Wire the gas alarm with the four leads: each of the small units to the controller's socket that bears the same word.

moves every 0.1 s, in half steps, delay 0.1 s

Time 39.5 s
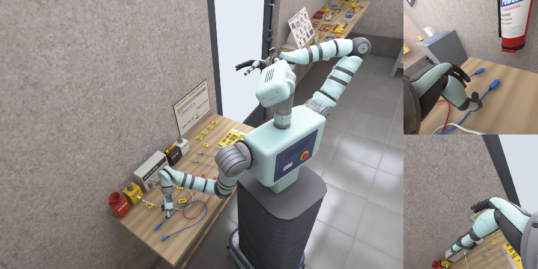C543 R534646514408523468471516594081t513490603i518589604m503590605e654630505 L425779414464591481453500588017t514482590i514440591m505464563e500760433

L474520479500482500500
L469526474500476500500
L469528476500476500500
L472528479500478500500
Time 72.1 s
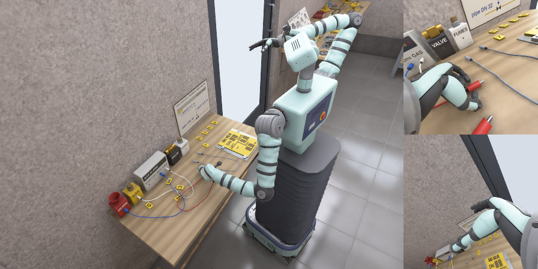C543 R559646564415523452454516587081t513490603i518589604m503590605e679630577 L479794487525592532579500438017t514481590i514440591m505464562e548752422

hold
Lt500500501
hold
hold
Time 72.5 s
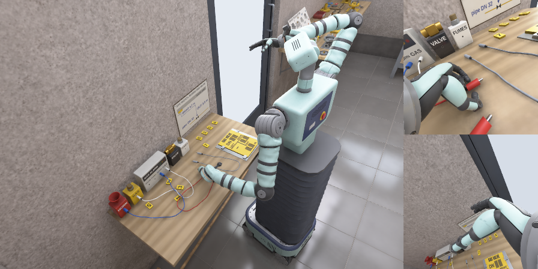C543 R559646564415523452454516587081t513490603i518589604m503590605e679630577 L478795487524592532579500438017t514481590i514440591m505464562e548752422

Lt500495501i500504501
hold
Li500505500
Lt500497500i501505500
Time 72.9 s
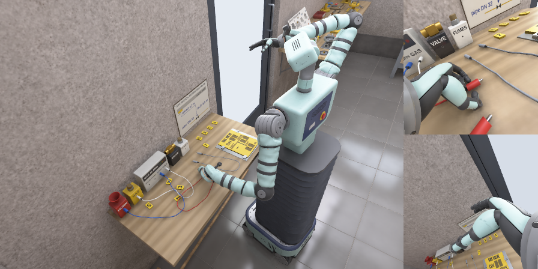C543 R559646564415523452454516587081t513490603i518589604m503590605e679630577 L478795487524592531579500438013t514479591i514442592m505464562e548752422

Li501505500
Li501505500
L500502502t500498500i500505500
Lt500497500i500505500
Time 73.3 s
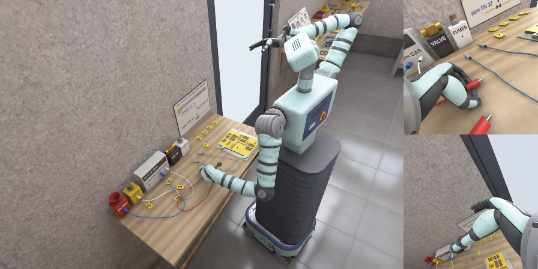C543 R559646564415523452454516587081t513490603i518589604m503590605e679630577 L479795487525592531579500438008t515476590i515448592m505464562e548752422

Lt500496500i500499500
Lt499499500i500501500
Lt500499499i501503499
Lt500496498i501506497m500500498
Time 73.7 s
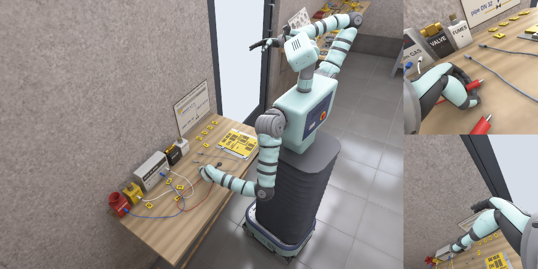C543 R559646564415523452454516587081t513490603i518589604m503590605e679630577 L479795487524592531579500438005t515474590i515449591m505464562e548752422

Lt500494498i501507497m500500497
hold
L500494500t500494498i501506497m500500497
L500480500i501506498
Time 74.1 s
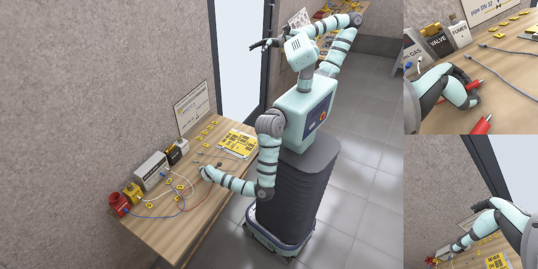C543 R559646564415523452454516587081t513490603i518589604m503590605e679630577 L479795487525592531579500438004t515474590i515452591m505464559e548752422

L498460498500494500500m500500497
L495442495498486498500t500497499i500504499
L491428493498476498500t500498500i500503499m500500497e498494488
L485420490498468498500t500497499i501504498e495496493
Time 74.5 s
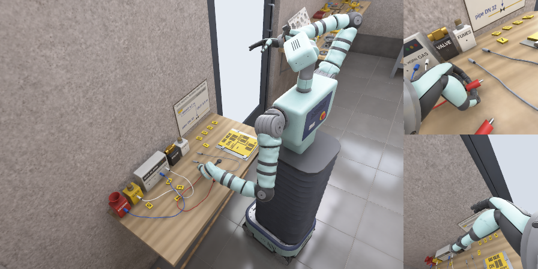C543 R559646564415523452454516587081t513490603i518589604m503590605e679630577 L478787486523592532582499443004t515474590i515451592m505464556e548751419

L478418487498464498500t500496498i501505497m500499498e487492492
L474418483498464498500t500495498e477490493
L465428478498464496500t500494498i501506497m500499499
L452440470498464496500i501507497m500499499
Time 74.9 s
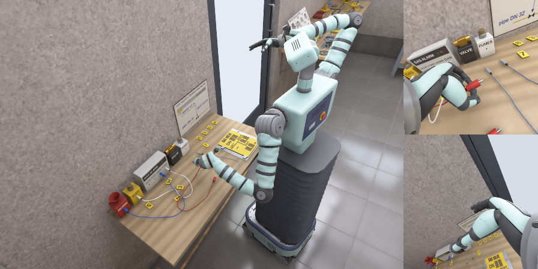C543 R559646564415523452454516587081t513490603i518589604m503590605e679630577 L473769483515592536594497466004t515474590i515451591m505463554e545749417

L443454463498462496500t501493497
L436470460498462496500
L432484456498464498500e465496512
L430496454498464498500
